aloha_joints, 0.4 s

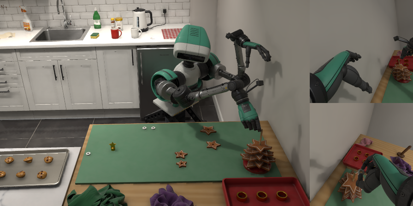R joints 115 27 -61 39 51 -79 60, 770 -322 229, 31 29 -91, 70 -72 0, 7, tips 18 31 106, 18 62 108, 6 44 67, -10 41 60, -21 40 54. L joints 95 -8 -16 102 10 -108 38, 546 3 391, 51 -38 -77, -84 -6 -53, 96, tips 15 12 123, 21 -106 124, 4 -106 125, -12 -107 122, -28 -104 102. Torso joints 167. Base. Camera 1372 -1542 1093, -63 60 -49, 70 71 -3
[1.650, -0.147, -0.281, 1.772, 0.174, -1.884, 0.655, 1.00, 0.015, 0.012, 0.123, 0.021, -0.106, 0.124, 0.004, -0.106, 0.125, -0.012, -0.107, 0.122, -0.028, -0.104, 0.102, 2.004, 0.477, -1.061, 0.687, 0.888, -1.384, 1.049, 0.07, 0.018, 0.031, 0.106, 0.018, 0.062, 0.108, 0.006, 0.044, 0.067, -0.010, 0.041, 0.060, -0.021, 0.040, 0.054, 0.167, 0.000, 0.000, 0.000]

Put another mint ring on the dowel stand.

[1.651, -0.148, -0.282, 1.772, 0.173, -1.884, 0.656, 1.00, 0.015, 0.012, 0.123, 0.021, -0.106, 0.124, 0.004, -0.106, 0.125, -0.013, -0.107, 0.122, -0.028, -0.104, 0.102, 2.015, 0.413, -1.065, 0.619, 0.872, -1.365, 1.054, 0.04, 0.018, 0.034, 0.105, 0.018, 0.060, 0.107, 0.006, 0.044, 0.068, -0.010, 0.041, 0.060, -0.021, 0.040, 0.055, 0.167, 0.000, 0.000, 0.000]
